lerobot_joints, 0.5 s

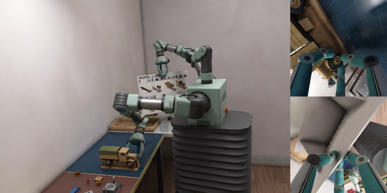R joints 142 49 -131 61 -115 154 -6, 446 -438 394, -17 20 -97, -63 73 26, 0, tips 0 -8 146, 5 5 146, -5 5 146. L joints 99 16 -131 112 -130 122 -32, 387 256 41, -10 74 -66, 9 -66 -75, 23, tips 0 15 142, 22 -5 145, -21 -4 145. Torso joints 319. Base. Camera -261 1431 704, 41 -88 -23, -91 -41 -8
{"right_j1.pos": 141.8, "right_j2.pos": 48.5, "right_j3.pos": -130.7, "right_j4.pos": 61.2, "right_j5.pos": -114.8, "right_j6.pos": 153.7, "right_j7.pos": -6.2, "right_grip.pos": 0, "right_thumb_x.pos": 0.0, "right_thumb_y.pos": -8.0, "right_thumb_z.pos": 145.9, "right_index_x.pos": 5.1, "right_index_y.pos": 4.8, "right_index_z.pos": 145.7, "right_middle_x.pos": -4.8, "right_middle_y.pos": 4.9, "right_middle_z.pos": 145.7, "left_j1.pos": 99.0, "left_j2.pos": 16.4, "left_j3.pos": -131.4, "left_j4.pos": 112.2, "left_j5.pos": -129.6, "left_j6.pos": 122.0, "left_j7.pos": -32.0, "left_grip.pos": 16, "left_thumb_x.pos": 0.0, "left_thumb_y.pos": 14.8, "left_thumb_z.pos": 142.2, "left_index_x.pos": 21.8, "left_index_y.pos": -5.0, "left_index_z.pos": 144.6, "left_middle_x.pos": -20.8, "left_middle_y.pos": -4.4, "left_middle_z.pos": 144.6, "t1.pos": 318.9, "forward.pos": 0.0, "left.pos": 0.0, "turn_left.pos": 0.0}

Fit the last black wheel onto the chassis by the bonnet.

{"right_j1.pos": 142.0, "right_j2.pos": 48.3, "right_j3.pos": -131.0, "right_j4.pos": 60.9, "right_j5.pos": -114.8, "right_j6.pos": 154.0, "right_j7.pos": -6.7, "right_grip.pos": 19, "right_thumb_x.pos": 0.0, "right_thumb_y.pos": 15.1, "right_thumb_z.pos": 130.3, "right_index_x.pos": -21.7, "right_index_y.pos": -12.6, "right_index_z.pos": 121.2, "right_middle_x.pos": 21.3, "right_middle_y.pos": -12.0, "right_middle_z.pos": 122.6, "left_j1.pos": 98.7, "left_j2.pos": 15.8, "left_j3.pos": -131.2, "left_j4.pos": 111.7, "left_j5.pos": -129.3, "left_j6.pos": 122.1, "left_j7.pos": -31.9, "left_grip.pos": 6, "left_thumb_x.pos": 0.0, "left_thumb_y.pos": 14.3, "left_thumb_z.pos": 142.6, "left_index_x.pos": 9.0, "left_index_y.pos": -4.8, "left_index_z.pos": 140.9, "left_middle_x.pos": -7.2, "left_middle_y.pos": -4.1, "left_middle_z.pos": 140.1, "t1.pos": 319.0, "forward.pos": 0.0, "left.pos": 0.1, "turn_left.pos": 0.0}
